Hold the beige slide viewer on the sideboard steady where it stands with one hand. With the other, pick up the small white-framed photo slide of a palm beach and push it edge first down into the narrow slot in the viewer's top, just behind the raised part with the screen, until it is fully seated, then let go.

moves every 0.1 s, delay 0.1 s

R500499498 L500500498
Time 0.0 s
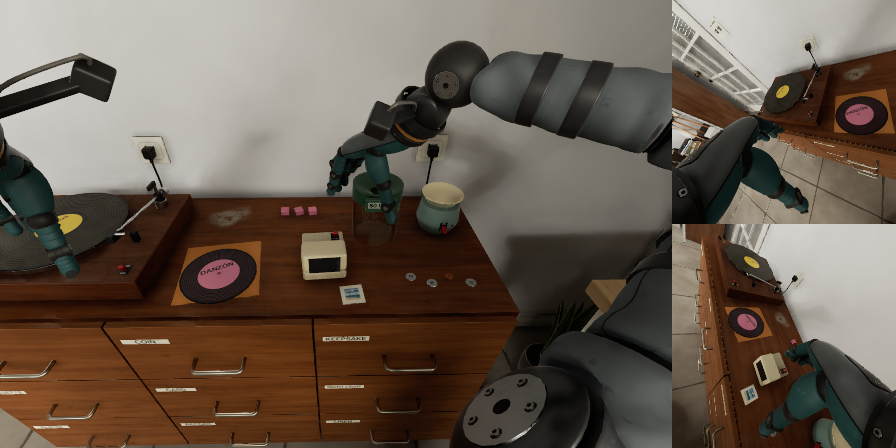C538 R511567356500600500429500570096t515488623i521606624m504606625r487607622l472604602e582524299 L423557320500600500572500430096t515512623i521394624m504394625r487393622l472396602e422522238

Lt507496501i500497499m500499500
Lt537474501i501491496m500491499r500496499
Lt558443487i503475486m500478495r499487495l497496497
Lt550418467i505470479m500461483r497472485l494491493
Lt509413453i505473478m500465479r496470480l490484486
Lt485439464i503484485r496479484l491484485
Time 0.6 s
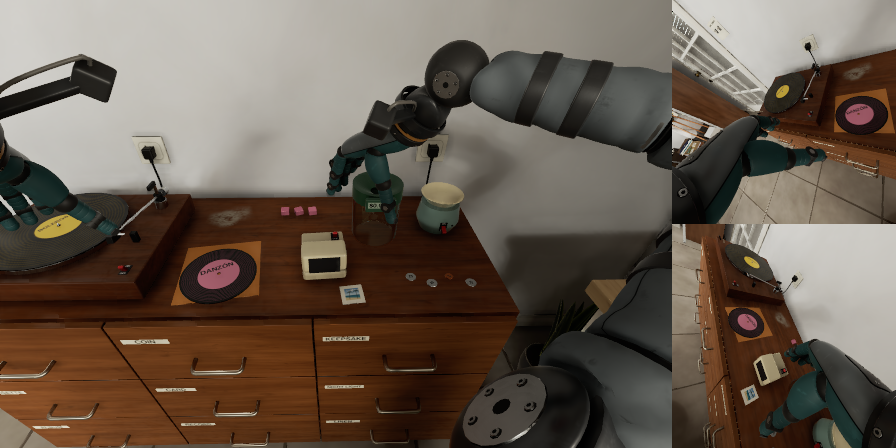C538 R511567356500600500428500570096t515488623i521606624m504606625r487607622l472604602e582524299 L423557320500600500572500430073t575459611i524373613m504369620r486378616l469393601e422522238

Lt480469481i501492491m501491491r498490490l494489489
Lt487488493i500496495r499495495l497495494
Lt492495498i500498497l499497496
Rm500498500 Lt496498499l499497497
Ri498500500m500481499r500489501l500498501 Lt498499500l499498497
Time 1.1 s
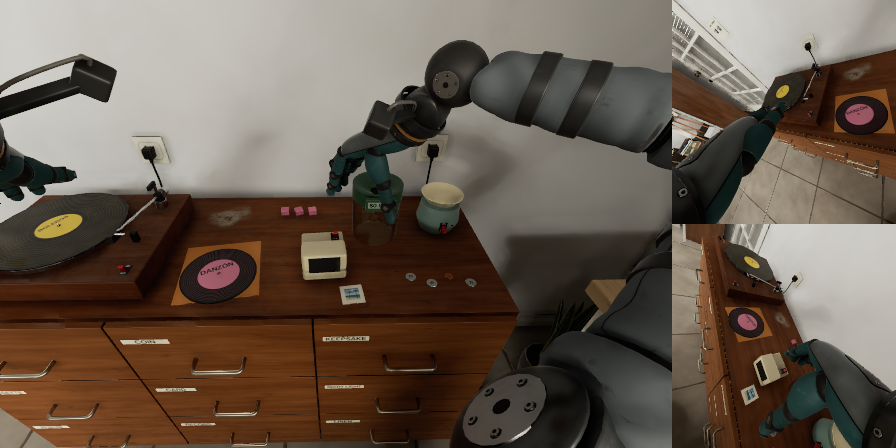C538 R511567355500600500428500570096t515488623i521606624m504606625r487607622l472604602e582524299 L423557320500600500572500430030t557397575i527357598m505346602r483355597l461379588e422522238

Ri496500500m500456485r500458494l502476507 Lt501500500
Ri495500500m502445462r502437467l506446496 Lt500500499
Rm502459456r503450448l507439468 Lt499500500
Ri498500500m502483469l505462455
Rl501489465
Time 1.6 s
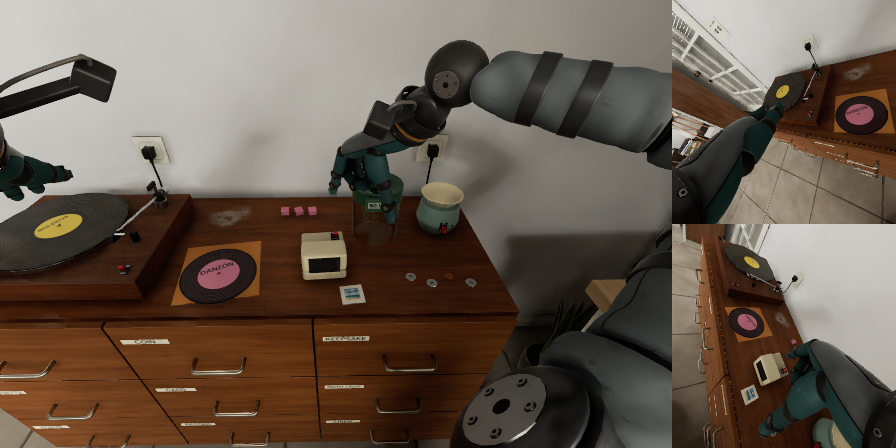C538 R511567355500600500428500570073t515488623i516605624m505547591r489543590l477549597e582524299 L423557320500600500572500430030t555396574i527356597m505346602r482355597l460377585e422522238

Rm500499494l500500486
Ri500499500m500500496r500501495l500501494
R501501502500501501500t500506501i500494501 L507499502502503500500
R503504508499504503500t500511501i500489501 L517500508504507501500
R504509511497506506500t500512501i500486498r500500499 L527503514506510502500
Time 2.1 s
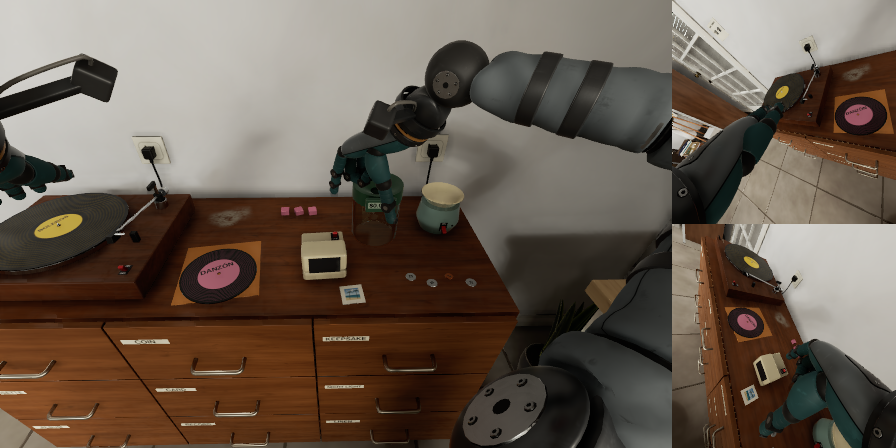C538 R511567356499600500429500570069t515489623i516603624m506544575r490540567l478539561e582524299 L424557321500600501570501429030t555396574i527356597m505346602r482355597l460377585e422522238

R505515512496508507500t500511499i500486492 L535505518508513502500
R505519511496509508500t500511493i500489489 L538508520508516502500
R504521509497509508500t500512486i500495493 L537510520509516502500
R503521507497510508500t500503494i500497493 L537513519509516501500
R502522505496509508500t500502494 L536516518509516501500
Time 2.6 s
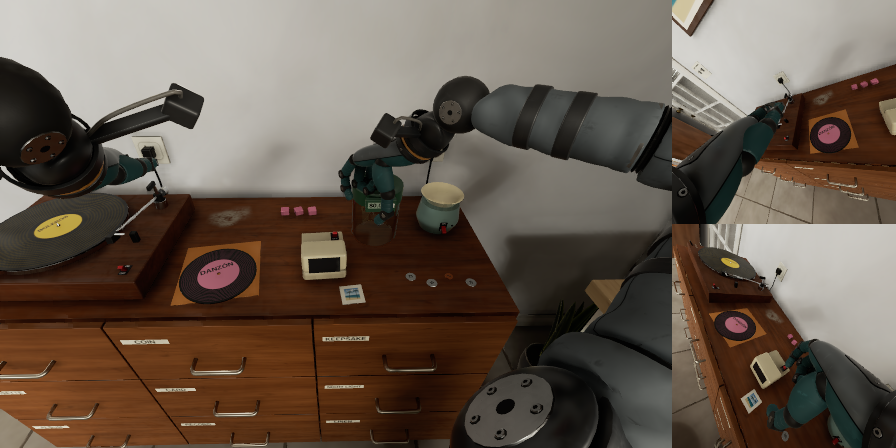C538 R513575362487599494439496579040t515508621i516582616m506544575r490540566l478539560e583528300 L440560330498599513552512416030t555396574i527356597m505346602r482355597l460377585e424525243

R502523505496509508500t500502498i500498499 L535519518509515502500
R503523505496509508500t500507496i500496500m500500498r500500498l500501498 L534522518509515502500
R503523503496509507500t500501499i500499499m500500499r500500499l500500499 L532525517509516502500
R502523502496510507500t500503500i500496498m500500499r500500499l501500499 L530527516509516502500
R502523502497509508500t500505500i501494498m500500497r500500497l501500497 L528530514509516501500e504533512
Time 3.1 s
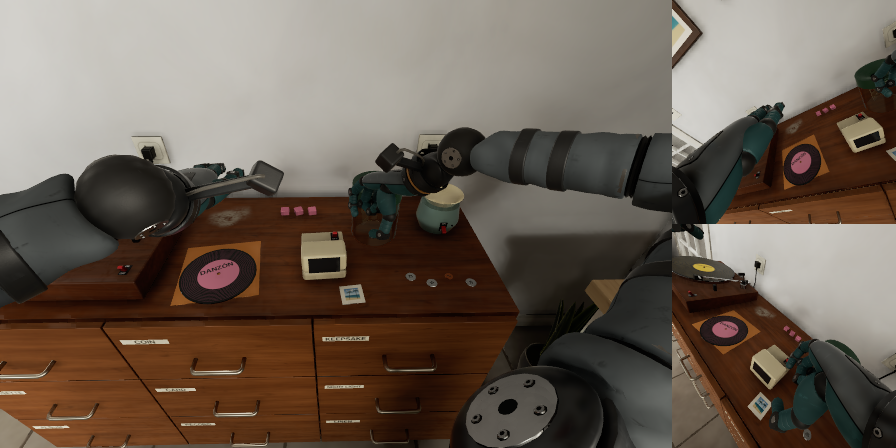C538 R513588366470595490455495589031t516515612i516578612m506544574r490540565l478539559e584531301 L460570342501595530524529407030t555396574i527356597m505346602r482355597l460377585e427534249

R502524502497509508500t500499498i500502500m500500501r500500501l500500501 L525532513509515501500e503541510
R502523501496509508500 L522535512509515502500e505543509
R502524500496509508500t500496498l500500502e499505505 L520538511510516502500e506546505
R502524500496510508500e495505508 L516541508509516502500e508549501
R501524499496509507500 L511542505509515502500e508547498
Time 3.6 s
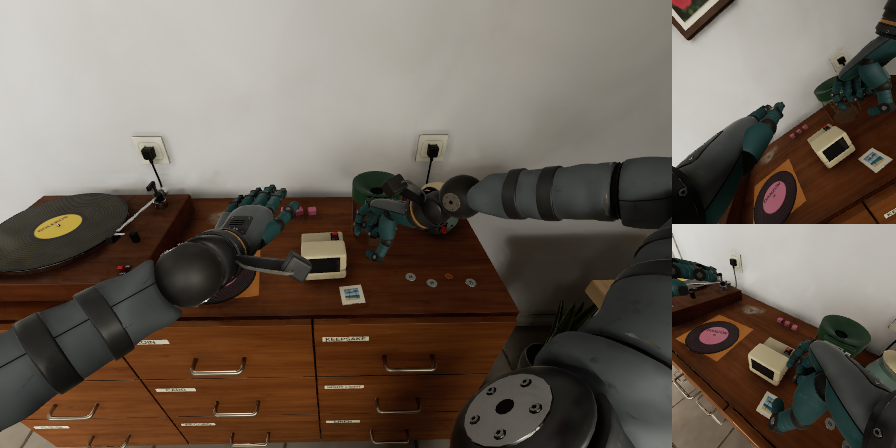C538 R514603368452587490474497597032t515514610i516579610m506544574r490540566l478539559e583533303 L476591352510589545491546412030t555396574i527356597m505346602r482355597l460377585e429555254

R501519499497507506500 L506536502508512501500e507535496
R501513499498506505500 L502526499506509501500e506524497
R500507498 L500514498503505501500e505514499
hold
R500499498500500500500
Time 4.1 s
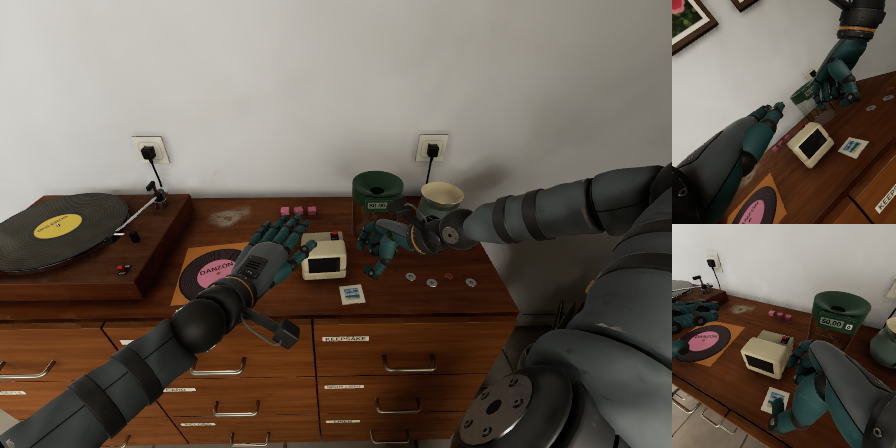C538 R514612368442581492487500599033t516514609i516580610m506544574r490540566l479539559e580534307 L480608354518583553472556422030t555396574i527356597m505346602r482355597l460377585e432573251

hold
L501499499
hold
hold
hold
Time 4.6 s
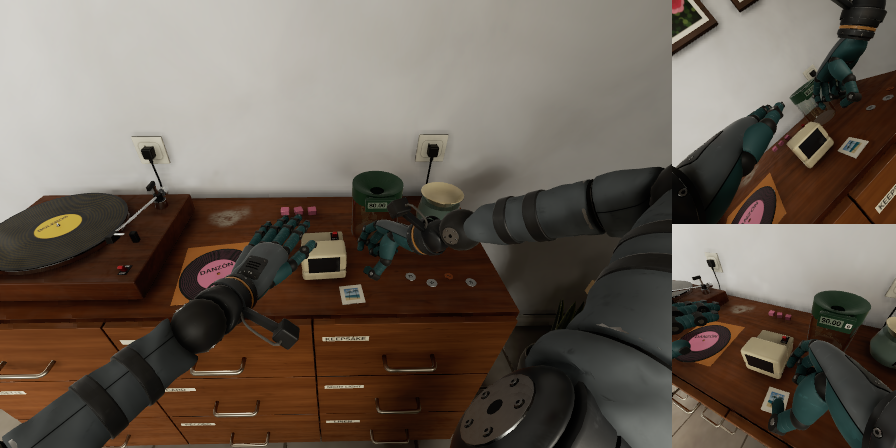C538 R514612368442581492487500599033t516514609i516580610m506544574r490540566l479539559e581535306 L480608354518583552472555421030t555396574i527356597m505346602r482355597l460377585e432573252

L500499497
hold
L500499497
hold
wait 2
R499502499 L501502498
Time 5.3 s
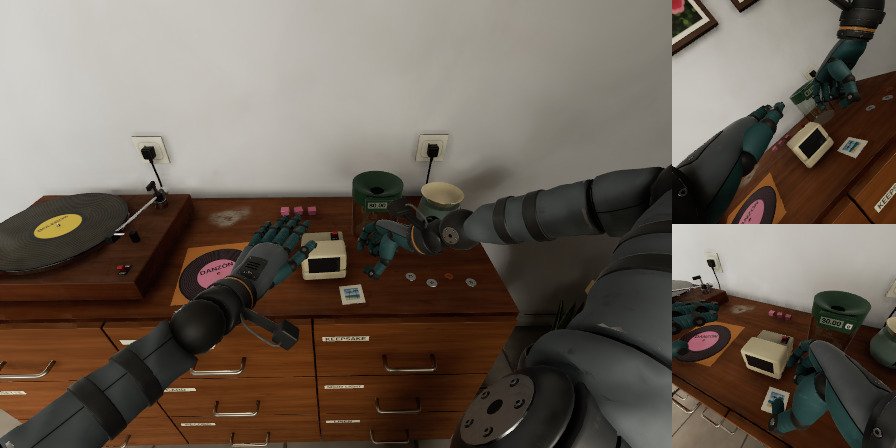C538 R514612368442581492487500599033t516514609i516580610m506544574r490540566l479539559e581535306 L480608354518583552472555421030t555396574i527356597m505346602r482355597l460377585e431573251

R499509499e499511502 L501508498e502508502
R499517498e499519501 L500516498e501515502
R500522498e499524501 L500522499e501521501
R500524498e499525502 L500525499e503524501
R500523498e499525503 L500524498e503522501
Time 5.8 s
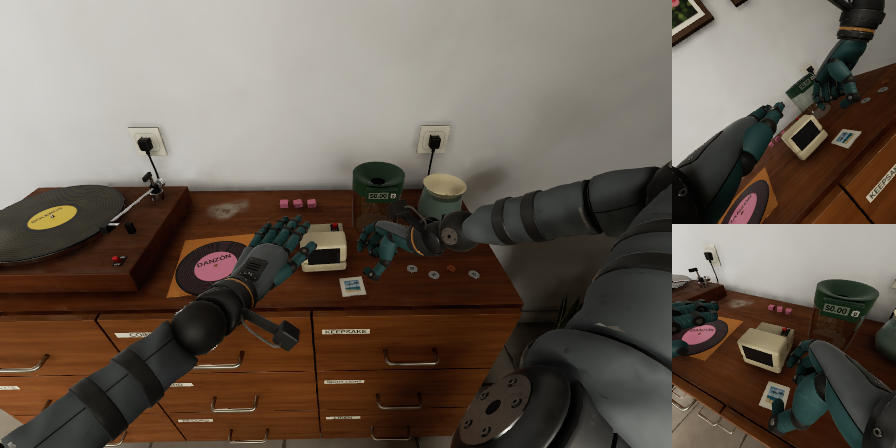C538 R514613368442581492487500599033t516514609i516580610m506544574r490540566l479539559e580533307 L480608354518583552473555421030t555396574i527356597m505346602r482355597l460377585e432572251

R499520499e499522502 L500519498e502519501
R499517499e500521501 L500517498e501517501
R500513498e502520498 L500513498e500514502
R500505498e502513498 L501505498e500507502
Re500505500
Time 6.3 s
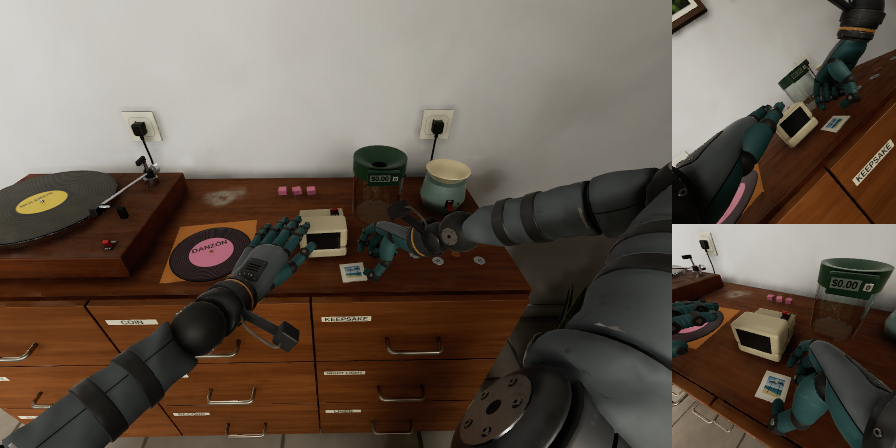C538 R514612368442581492487500599033t516514609i516580610m506544574r490540566l479539559e581534307 L480608354518583552473555421030t555396574i527356597m505346602r482355597l460377585e432573251

hold
hold
hold
R499505499 L503504509
R498510499 L505507518
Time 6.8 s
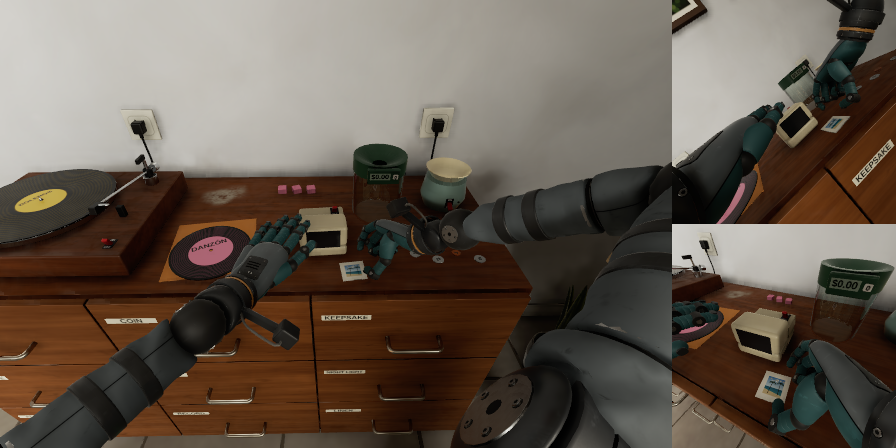C538 R514612368442581492487500599033t516514609i516580610m506544574r490540566l479539559e581534307 L480608354518583552473555421030t555396574i527356597m505346602r482355597l460377585e431573252

R499512499 L505511514
R500512499 L502515505
R499511498 L501517499
R499508498 L500516498
R500504498 L500509498
